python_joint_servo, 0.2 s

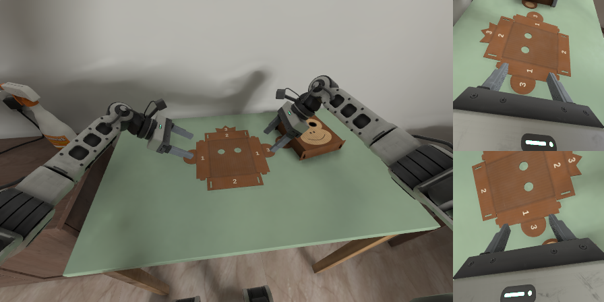R joints 53 35 -43 62 -94 86 -73, 545 -215 61, 1 56 -83, 100 -5 -3, 80. L joints 50 21 -44 59 -86 74 -75, 549 59 63, 0 -79 -61, -100 0 0, 80. Torso joints 375. Base. Head -7 47. Camera 119 -10 487, 67 -8 -74, -12 -99 0
right.servo_j([0.918, 0.608, -0.756, 1.083, -1.644, 1.493, -1.280])
right.gripper.move(0.080)
left.servo_j([0.873, 0.372, -0.771, 1.030, -1.493, 1.289, -1.309])
left.gripper.move(0.080)
torso.move(0.375)
base.move(0.000, 0.000, 0.000)
head.move(-0.125, 0.826)

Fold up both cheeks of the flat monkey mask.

right.servo_j([0.937, 0.578, -0.782, 1.029, -1.674, 1.483, -1.342])
left.servo_j([0.900, 0.332, -0.797, 0.952, -1.518, 1.288, -1.349])
